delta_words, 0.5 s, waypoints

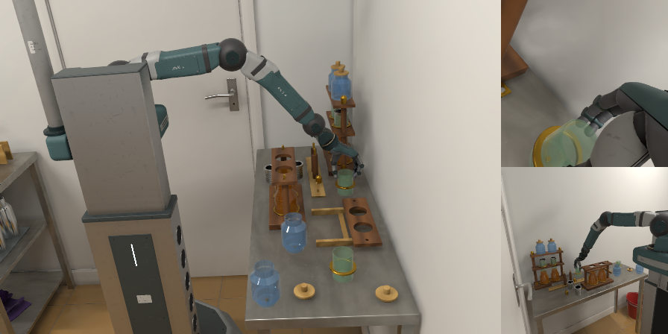R 273 769 1480, 0 100 0, 99 0 11, 49, tips 15 13 124, 24 78 126, 6 77 126. Base. Camera 847, -4 43 90, 100 9 0

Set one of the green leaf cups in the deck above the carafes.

R left 40 up 73 near 7 tipaway 0 close 16t501512499i499493499m500493498 B500500500
